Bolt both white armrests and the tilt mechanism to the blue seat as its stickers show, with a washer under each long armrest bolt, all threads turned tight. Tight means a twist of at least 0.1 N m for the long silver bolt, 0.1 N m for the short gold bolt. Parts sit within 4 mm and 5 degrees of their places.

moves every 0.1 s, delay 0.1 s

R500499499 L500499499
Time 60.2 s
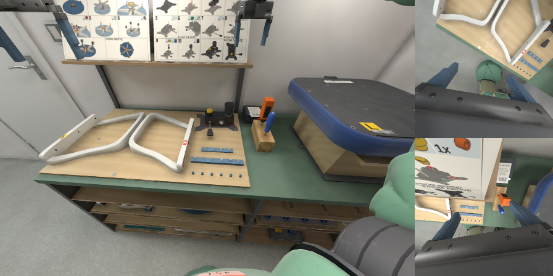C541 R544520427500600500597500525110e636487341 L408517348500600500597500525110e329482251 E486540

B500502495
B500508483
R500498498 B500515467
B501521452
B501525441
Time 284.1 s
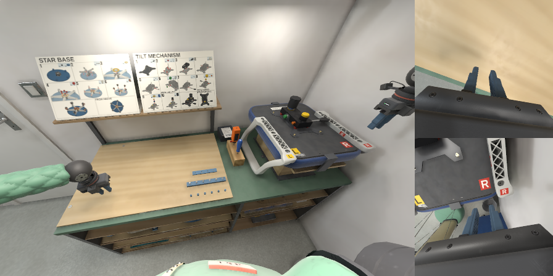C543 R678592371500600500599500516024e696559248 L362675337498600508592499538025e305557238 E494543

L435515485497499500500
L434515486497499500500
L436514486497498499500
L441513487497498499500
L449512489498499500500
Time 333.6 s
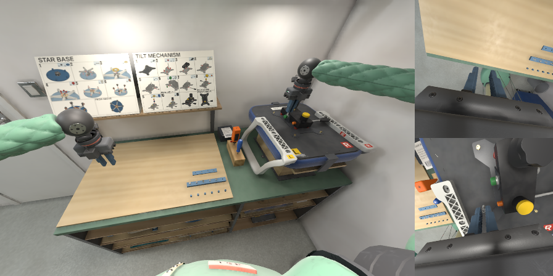C543 R619602422499600500599501517010e678538310 L397619343500600500599500516026e307555255 E494543

R559498523e497502506
R559499521e496500507
R561500519
R561502518
R559506518
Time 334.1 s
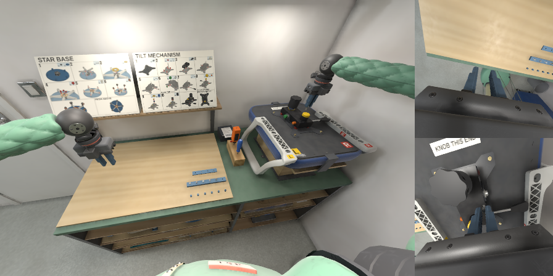C543 R652602434499600500599501516010e678539309 L397619343500600500599500516026e307555255 E494543

R558509519e489502519
R556512519e486502525
R552514518e484505528
R540517514
R524515509
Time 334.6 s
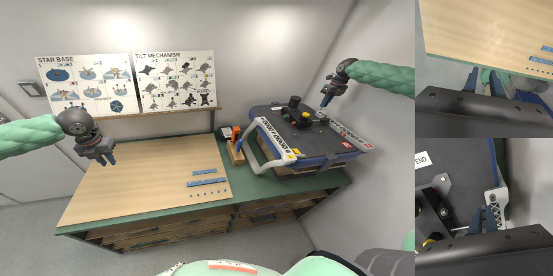C543 R681610444499600500599501516010e674542317 L397620343500600500599500516026e307555254 E494543

R511510503
hold
hold
hold
hold
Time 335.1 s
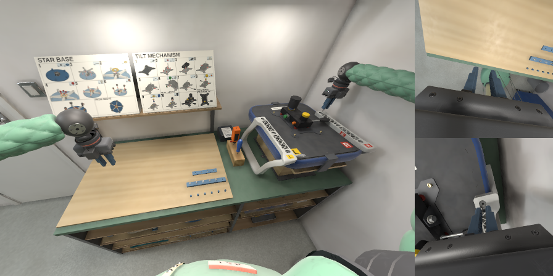C543 R684613445500600500599500516010e673543318 L397619343500600500599500516026e307555254 E494543

hold
R498498499
R497497499
hold
hold
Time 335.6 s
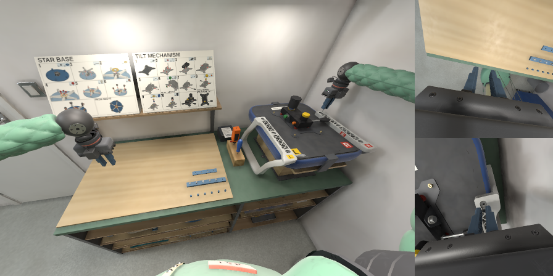C543 R683613445500600500599500516010e673543318 L397620343500600500599500516026e307555254 E494543

hold
R499498498
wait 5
R499497498
R499496498
R499497498
hold
hold
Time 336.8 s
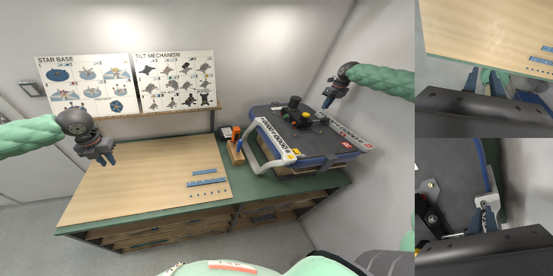C543 R683613445500600500599500516010e673543318 L397620343500600500599500516026e307555254 E494543

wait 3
R499503498
R499508497
R500508498
R500505499
R499503499
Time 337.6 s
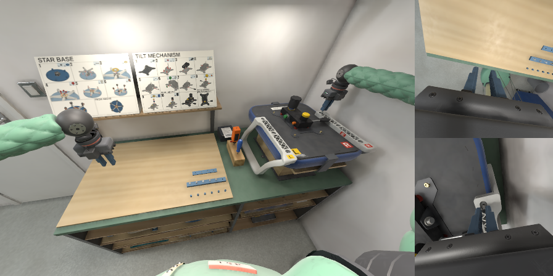C543 R683617445500600500599500516010e673544318 L397620343500600500599500516026e307555254 E494543

R498501498
R498500498
R499500498
hold
hold
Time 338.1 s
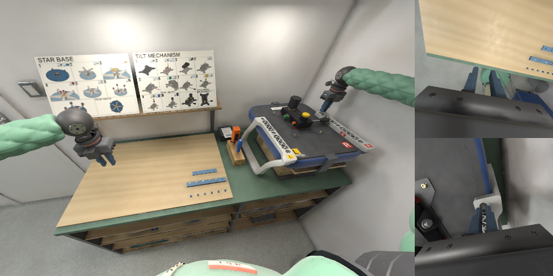C543 R683618444500600500599500516010e673545318 L397620343500600500599500516026e307555254 E494543

R499498499
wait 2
R499499499
R499500499
R499501499
R499502499
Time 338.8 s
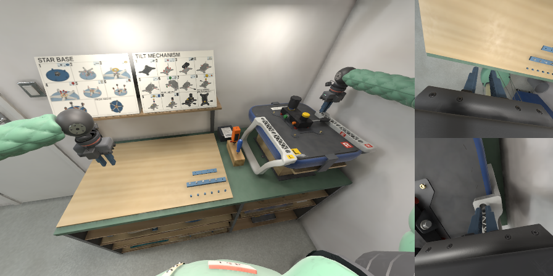C543 R683619445500600500599500516010e673545319 L397620343500600500599500516026e307555254 E494543

R499502498
R499501498
hold
hold
hold
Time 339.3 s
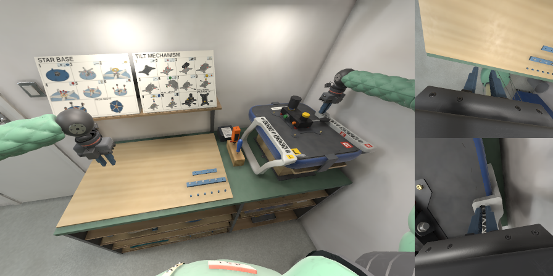C543 R683621445500600500599500516010e673546319 L397620343500600500599500516026e307555254 E494543

R499497499500500500510
R499498499500500500504
hold
hold
R499497498
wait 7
R494487497500500500510
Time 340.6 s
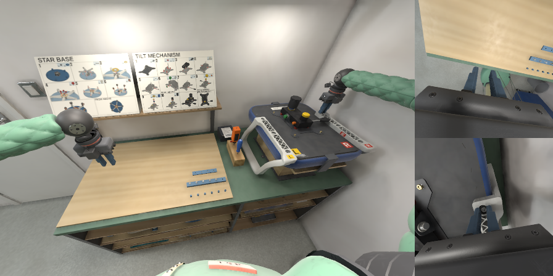C543 R683621445500600500599500516014e673546319 L397620343500600500599500516026e307555254 E494543

R487476494e498491502
R472470488e502487496
R457471482
R447472479
R444475478
